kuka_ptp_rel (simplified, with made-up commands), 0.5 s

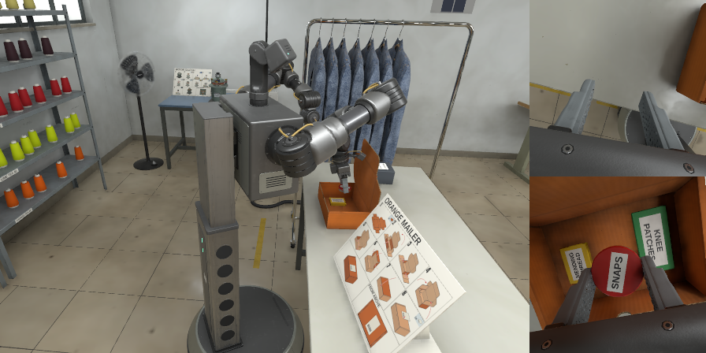R joints 112 -6 -118 117 -65 -2 52, 427 -34 134, 22 -10 -97, -38 -93 1, 50. L joints 114 40 -124 132 -59 -12 -26, 455 248 150, 24 -10 -97, -38 -92 0, 49. Torso joints 734. Base. Camera -345 -1034 795, 34 82 -45, 93 -37 2

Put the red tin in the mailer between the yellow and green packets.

R: PTP_REL {A1 -13.92, A2 -1.71, A3 -4.95, A4 -9.41, A5 -0.39, A6 -9.81, A7 -5.53}
R: GRIP(40.9)
L: PTP_REL {A1 -0.08, A2 0.06, A3 -0.03, A4 -0.06, A5 0.04, A6 -0.05, A7 -0.13}
